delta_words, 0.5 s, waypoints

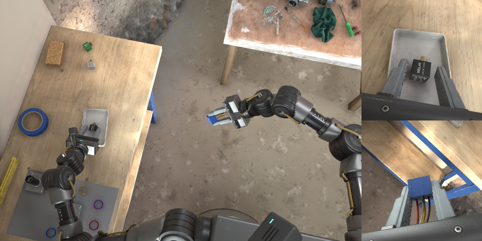R 129 1299 447, -78 63 -4, -47 -54 69, 29. L -338 1385 429, 16 61 78, 98 0 -21, 42. Camera 1423, 0 95 32, 100 0 0

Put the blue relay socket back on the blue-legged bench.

R right 0 tipaway 0 close 29 L right 51 up 74 near 10 tipnear 5 cw 7 tipright 8 open 18
